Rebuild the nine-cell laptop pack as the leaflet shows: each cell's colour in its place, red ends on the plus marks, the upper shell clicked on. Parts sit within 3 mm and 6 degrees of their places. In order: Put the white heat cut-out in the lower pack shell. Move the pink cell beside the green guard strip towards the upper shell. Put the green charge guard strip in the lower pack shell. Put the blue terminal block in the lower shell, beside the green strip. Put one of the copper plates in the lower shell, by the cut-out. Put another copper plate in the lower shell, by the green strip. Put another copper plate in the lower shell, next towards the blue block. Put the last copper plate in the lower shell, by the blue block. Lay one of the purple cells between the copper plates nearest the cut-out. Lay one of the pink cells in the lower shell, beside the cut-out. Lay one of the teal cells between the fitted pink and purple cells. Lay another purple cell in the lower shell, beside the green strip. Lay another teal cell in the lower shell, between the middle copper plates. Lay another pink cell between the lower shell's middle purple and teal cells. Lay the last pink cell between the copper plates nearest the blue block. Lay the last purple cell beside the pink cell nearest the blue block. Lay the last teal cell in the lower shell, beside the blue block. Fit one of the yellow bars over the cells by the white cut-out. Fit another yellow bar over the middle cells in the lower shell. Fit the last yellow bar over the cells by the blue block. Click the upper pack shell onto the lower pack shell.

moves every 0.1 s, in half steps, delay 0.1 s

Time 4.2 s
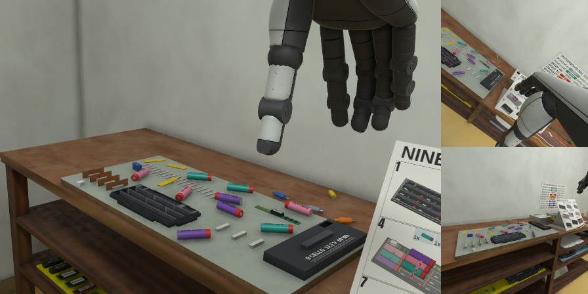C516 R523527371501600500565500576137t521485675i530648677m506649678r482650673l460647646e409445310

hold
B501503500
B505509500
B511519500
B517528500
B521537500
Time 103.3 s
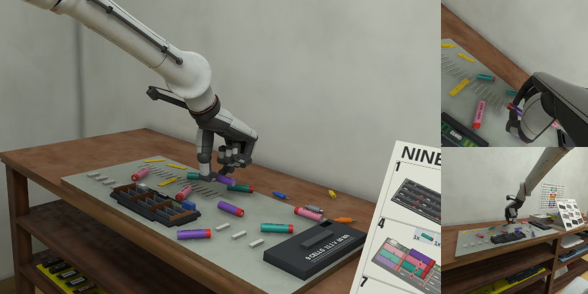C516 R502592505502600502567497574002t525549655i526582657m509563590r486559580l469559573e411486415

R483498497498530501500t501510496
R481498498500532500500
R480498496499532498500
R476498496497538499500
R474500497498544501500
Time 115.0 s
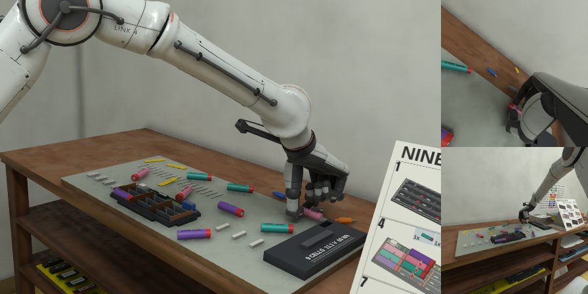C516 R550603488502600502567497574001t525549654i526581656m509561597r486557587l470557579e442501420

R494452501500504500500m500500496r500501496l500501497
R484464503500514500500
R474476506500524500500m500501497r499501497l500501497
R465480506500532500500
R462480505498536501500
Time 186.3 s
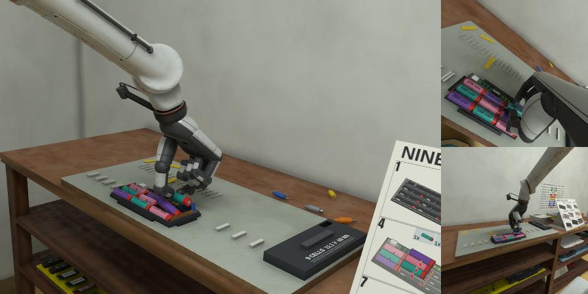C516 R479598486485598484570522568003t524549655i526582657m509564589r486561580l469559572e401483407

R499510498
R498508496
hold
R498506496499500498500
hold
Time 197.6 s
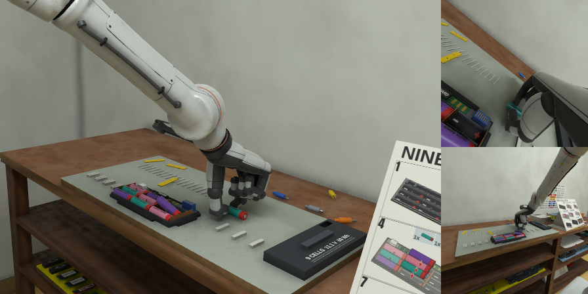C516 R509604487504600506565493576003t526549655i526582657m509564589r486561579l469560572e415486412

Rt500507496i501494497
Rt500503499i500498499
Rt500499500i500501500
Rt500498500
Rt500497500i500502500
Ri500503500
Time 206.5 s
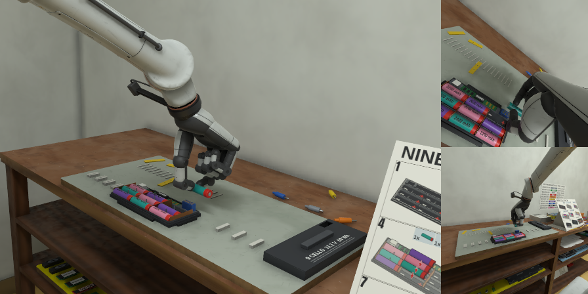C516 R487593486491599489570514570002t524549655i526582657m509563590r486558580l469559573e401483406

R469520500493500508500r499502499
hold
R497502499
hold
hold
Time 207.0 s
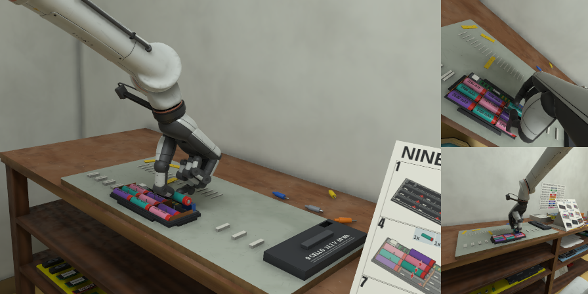C516 R479597486486597483569522569003t524549655i526582657m509564589r485561579l469559572e401483407

R497506499489504492500
R497512499482506482500
R498512501486504485500
R500508500
R498506501
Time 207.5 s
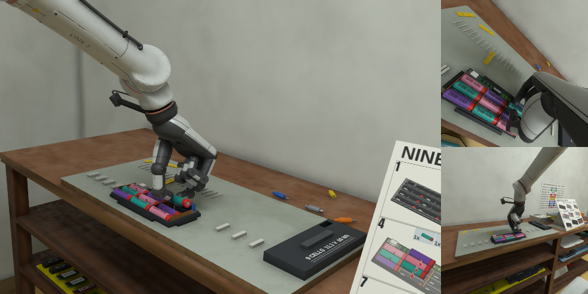C516 R479599485493597475573522565003t524549655i526582657m509564589r485561579l469559572e401483408

R495502503501500502500
R498504501508500507500
R501504497515500513500
R504508494512500512500
R505508496508500507500
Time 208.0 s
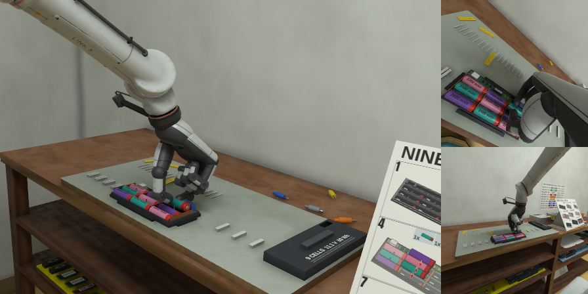C516 R478601486487597481571523566003t524549655i526582657m509564589r485561579l469559572e401483409

hold
R499500498503502501500
hold
hold
hold
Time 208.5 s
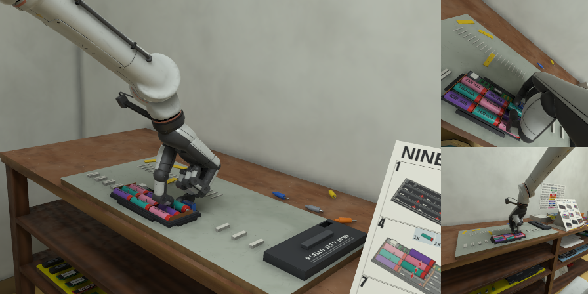C516 R479602486485597484571522566003t524549655i526582657m509564589r485561579l469559572e402483409

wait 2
Rt501504498i501496498
Rt500499500i500499500
Ri500501500
Rt500498500i500502500
Rt500498500i499503500
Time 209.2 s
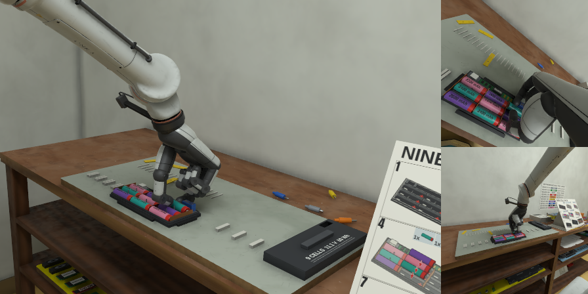C516 R479602486485597484571522566004t524548655i526582657m509564589r485561579l469559572e402483409

Rt500497500i499504500
Rt500496500i499508501m500498506r500498505l501498505
Ri499509501m500499508l500498504
Rt500499500i499508501m500500508r500498510l501497508
Ri499506501m500500508r500499507l501499504
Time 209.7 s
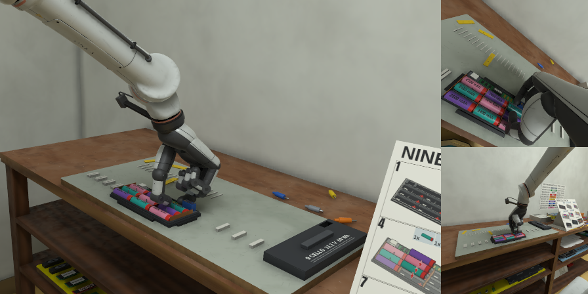C516 R479602486485597484571522566010t524544655i525588656m509563595r486559583l469558575e402483409

Rm500499507r500500505
R500498500i499505502m500500503r500500503l501500502
R502492499i499505502m499500503r500500503
R503482501l500500502
R503468501i499504502r500499502l500500503
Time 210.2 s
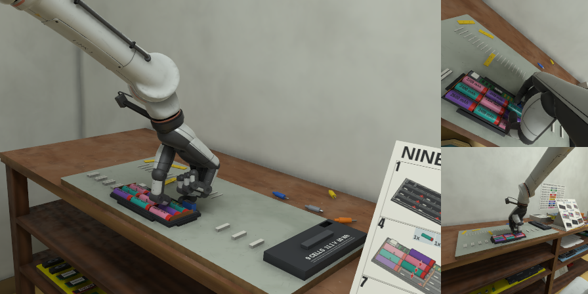C516 R478602485485597483571522567012t524544655i525590656m509562603r486558591l470556581e402483408

R501458502i500499501
R498464505500504500500i500496500r500499501
R496480515502514499500i500496499
R495494527504528498500i500497499m500500501
R492498539505540496500
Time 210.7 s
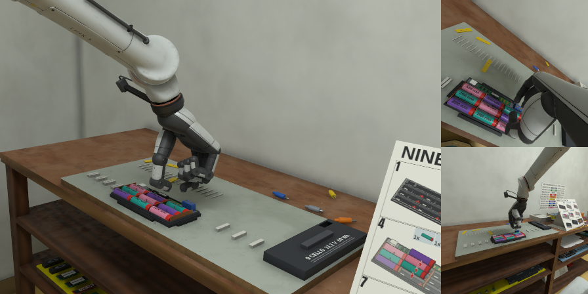C516 R478594487484598485575521563012t524544655i524592658m508562605r486557594l469556584e399483406

R491498545505546493500
R488498548505548493500
R487500551505550493500
R487500555505554491500
R487500560504558489500
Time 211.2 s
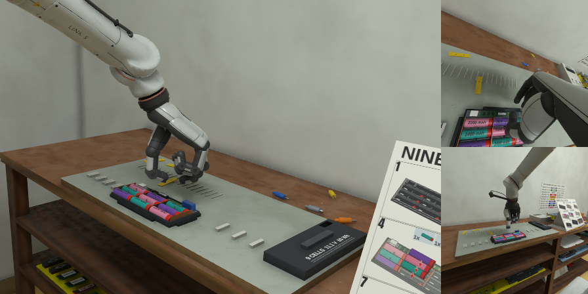C516 R476594500485599497595515528011t524544655i524591657m509562605r486557594l469556584e401483412

R484500568504564489500
R480500574501570488500
R480502579500574487500
R480504579498574487500
R483506562497558490500
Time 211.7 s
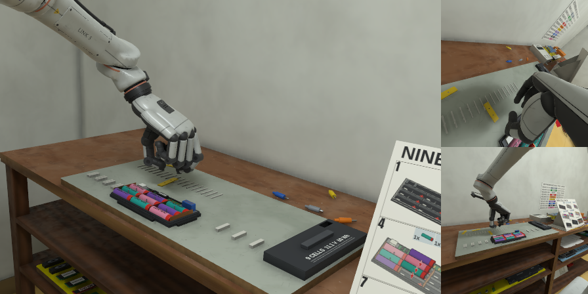C516 R472593520498600506594504467011t524544655i524591657m509562605r486557594l469556584e405490433

R489506541497538495500
R496504520499520498500
hold
R499498498
hold
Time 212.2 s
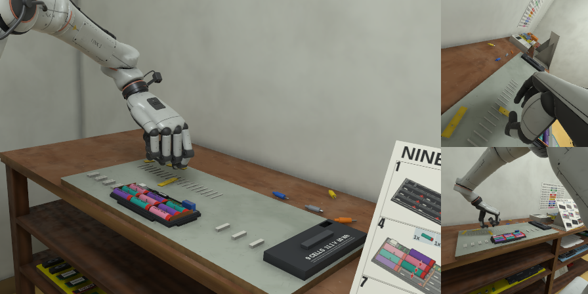C516 R470594530505600504578498438011t524544655i524591657m509562605r486557594l469556584e408501450

hold
hold
hold
R502500495
hold
hold
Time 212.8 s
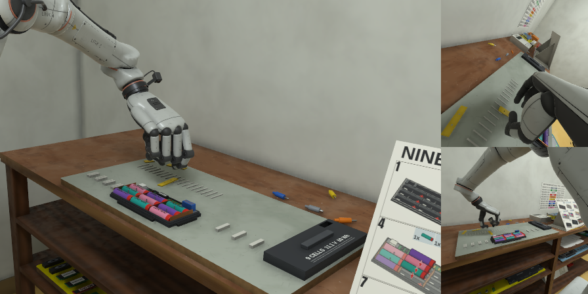C516 R470595530505600504579499438011t524544655i524591657m509562605r486557594l469556584e408500450

hold
R501516497500502500500
R499534498501504502500
R499542498
R501536497
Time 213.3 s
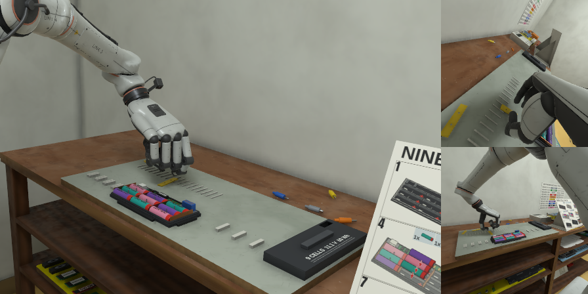C516 R470600530504600504578500437011t524544655i524591657m509562605r486557594l469556584e408502451

R500528496
R500520496
R499508498
R499502498
hold
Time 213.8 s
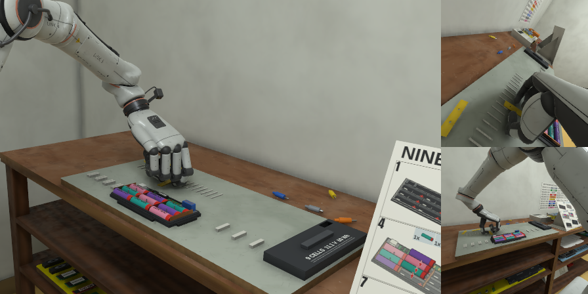C516 R470605530504600504578500437011t524544655i524591657m509562605r486557594l469556584e409503453

hold
Rt500504500i501495500
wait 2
Rt500503500i500495500
Ri500495500
Rt500502500i500495500
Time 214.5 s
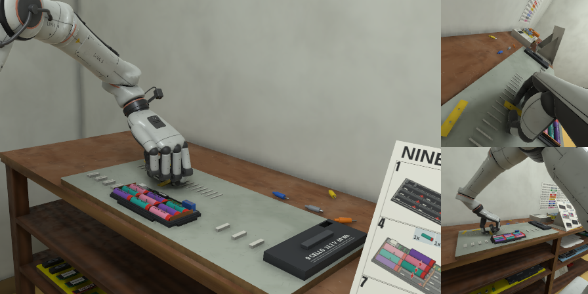C516 R470606530504600504578500437005t524548655i525586657m509562605r486557594l469556584e409503453

Rt500503500i500495500
Rt500504500i500495500
Ri501495500
R499500498500500500500t500500499i500499499
Rt501502498i501497498m500500498r500500498l501500499
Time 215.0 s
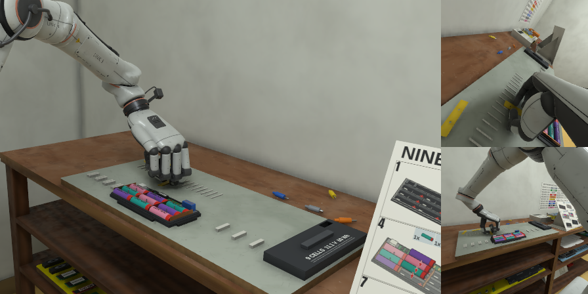C516 R470605530504600504578500437000t524551656i526582657m509562605r486557594l469556584e409503453

Rt501503498i501496498m500500495r500500496l501501496
R499496498r500500496
R499492498m500500495r500500496l501501496
R502484499t500503498i500497499m500500496r500500496l501501497
R502476499m500500496r500501496l500501497
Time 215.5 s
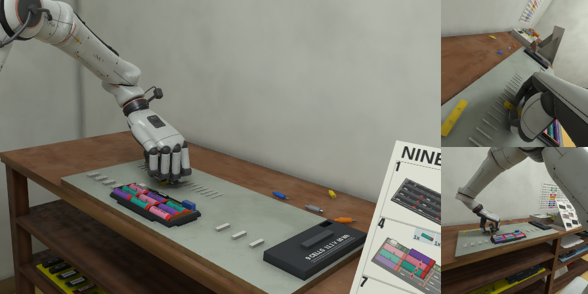C516 R470605530504600504578500437000t525551655i526581656m509562600r486557589l470557580e409503453

R501466497m500500496r500501496l500501497
R498460496m500500496r500501496l500501497
R496460491500502500500m500501496r500501497l500500497
R489466481500504500500
R478472464498506501500m500501498r499502498
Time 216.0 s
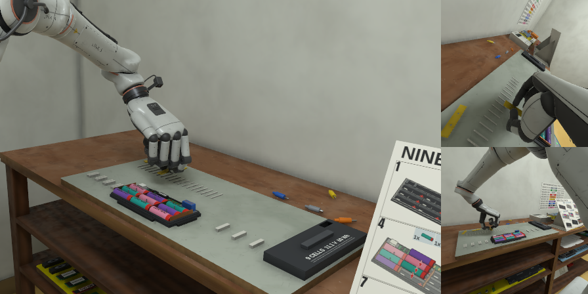C516 R470597529504600505577500436000t524551655i526581656m509562593r486558583l469559575e408501450

R465476446496508502500
R456480432497510504500
R452490428497512504500
R452506430496512502500
R458526436496512502500
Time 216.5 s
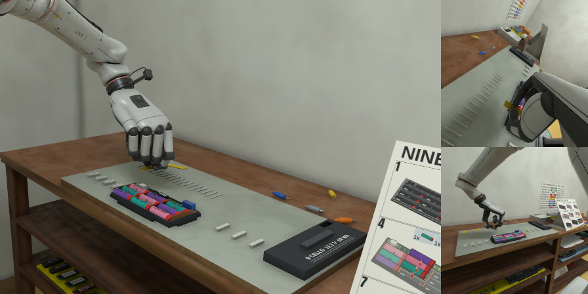C516 R460591515503600503572500431000t524551655i526581656m509563591r485560582l469558574e403493439

R467534447497510504500
R478530464497506504500
R488518479
hold
hold
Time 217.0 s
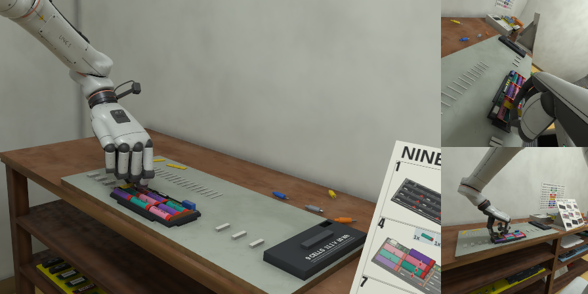C516 R452598503502600502567500426000t524551655i526581656m509563591r485560582l469558574e401490434

hold
R499504498498496501500
R499510498498490501500
R499510498
R499504498
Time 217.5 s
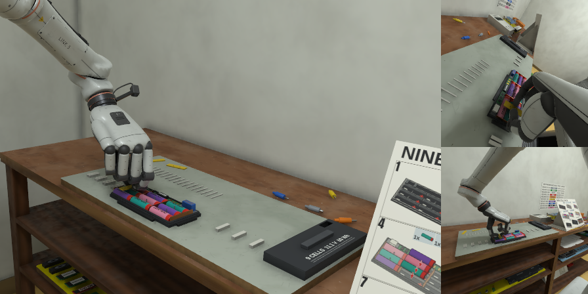C516 R452600503501600500570499428000t524551655i526581656m509563591r485560582l469558574e401490434

R501500497
R503500496
hold
R502498499
R500498500
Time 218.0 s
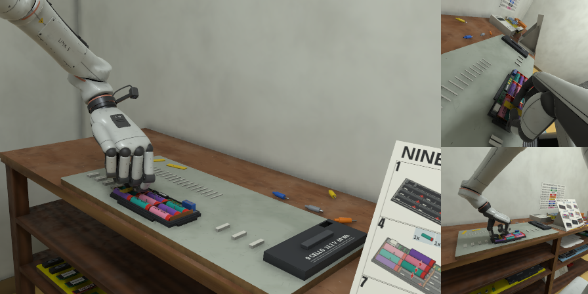C516 R452601503501600500570500429000t524551654i526580656m509563591r485560582l469558574e401490434

R498500501
R496500500
R496498497
R499498494
hold
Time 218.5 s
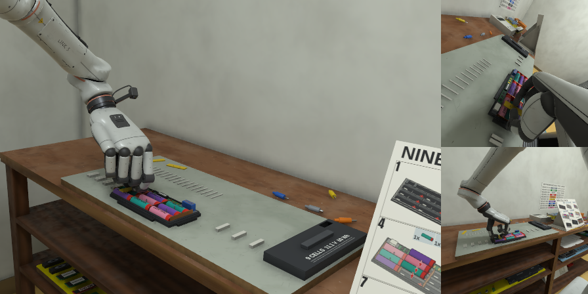C516 R452601503501600500570499429000t524551654i526581657m509563591r485560582l469558574e401490435

hold
R501500497
R502500499
hold
hold
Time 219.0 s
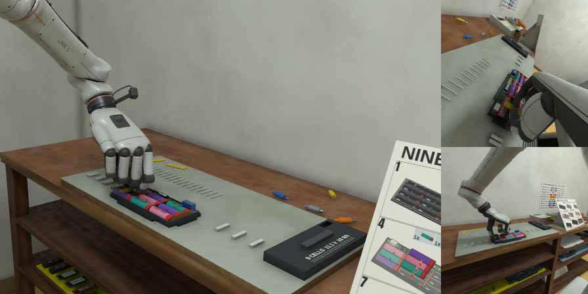C516 R452601503501600500570499429000t524551654i526581656m509563591r485560582l469558574e401490435

hold
Rt501502499i500499499
Rt500499500i500499500
Ri500501500
Rt500498500i500502500
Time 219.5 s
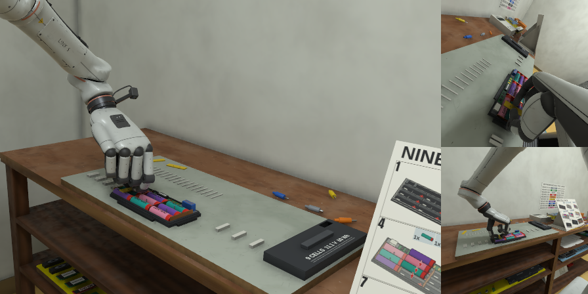C516 R452601503501600500570499429000t524551654i526581656m509563591r485560582l469558574e401490435

Rt500497500i500503500
Rt500497500i499504500
Rt500494500i499509500m500499505r500498503l501498503
Rt500496500i498509500m500499508r500498506l501498505
Ri499508500m500500509r500499505l500499504
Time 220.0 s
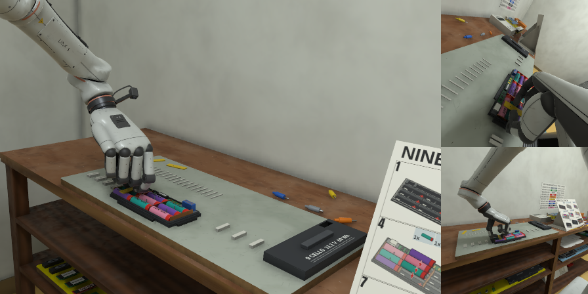C516 R452601503501600500570499429007t524546654i525586656m509563592r485559582l469558575e401490435

Rm500500508r500500503l500500502
R499498498m500499505r500500503l501500502
R499496498i500500501m500500503l501500502
R501490497i500499501m500500502r500500503l501500502
R501480497i500497500r500500503l500500502
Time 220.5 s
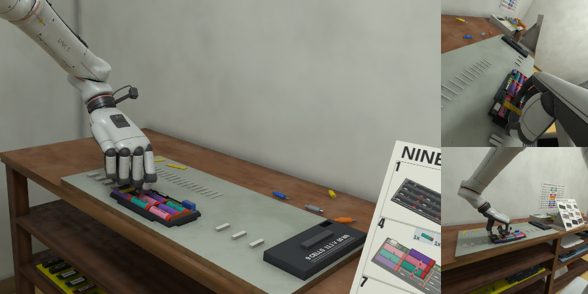C516 R452601503501600500570499429013t524544654i524594656m509562604r486558589l469556580e401490435

R501470497i500496500r500500503l500500502
R499460498r500500503l500500502
R504464507500492500500r500499502l501500502
R509480522500476500500
R517496543500458500500l501499501
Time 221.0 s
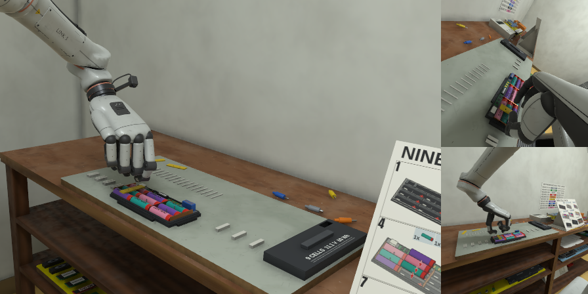C516 R452593504501600501572500430011t524544654i524590657m509562605r486557593l469556583e400489432

R524502564500442500500
R530502575500432500500
R531500578502428499500
R529498577502428499500
R529498577504428498500
